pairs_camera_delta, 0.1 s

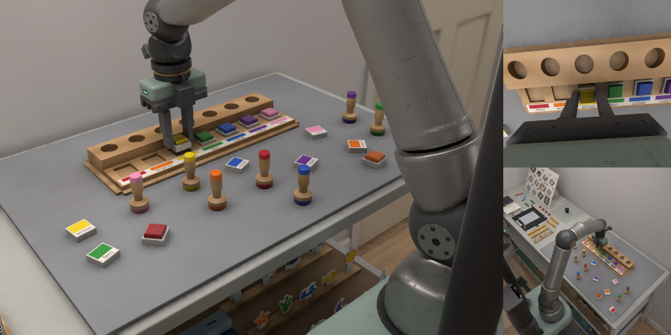R -136 -55 999, 1 86 51, 77 -33 54, 32. Camera 1371, -1 -86 -51

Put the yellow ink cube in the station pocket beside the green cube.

position x=+0 y=+1 z=+1 grip=-10
